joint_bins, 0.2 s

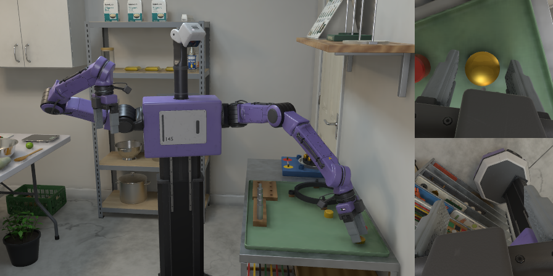R joints 152 73 67 120 65 147 -135, 345 -295 359, 0 0 -100, -81 -59 0, 94. L joints 107 23 -6 49 -7 -40 44, 666 541 34, 30 30 -91, 71 -71 0, 60. Torso joints 757. Base. Camera 1861 -145 705, -96 14 -25, 14 99 0

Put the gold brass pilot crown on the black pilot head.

128 128 128 128 128 128 128 255 127 128 128 127 128 128 128 161 128 128 128 128
